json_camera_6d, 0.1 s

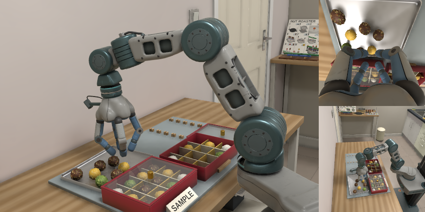R -111 123 1035, 14 96 25, 96 -20 21, 35, tips 0 -27 157, 26 0 157, 0 27 157, -27 0 157. Base. Camera 520, -5 -95 -30
{"arm": {"position": [-0.111, 0.123, 1.035], "rotation": [-0.251, -0.214, 0.944, 0.958, -0.196, 0.210], "gripper": 0.035, "thumb": [0.000, -0.027, 0.157], "index": [0.026, 0.000, 0.157], "middle": [0.000, 0.027, 0.157], "ring": [-0.027, 0.000, 0.157]}, "base": [0.000, 0.000, 0.000]}

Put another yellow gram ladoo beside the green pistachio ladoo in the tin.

{"arm": {"position": [-0.110, 0.126, 1.036], "rotation": [-0.251, -0.214, 0.944, 0.958, -0.196, 0.210], "gripper": 0.034, "thumb": [0.000, -0.027, 0.157], "index": [0.026, 0.000, 0.157], "middle": [0.000, 0.026, 0.157], "ring": [-0.027, 0.000, 0.157]}, "base": [0.000, 0.000, 0.000]}
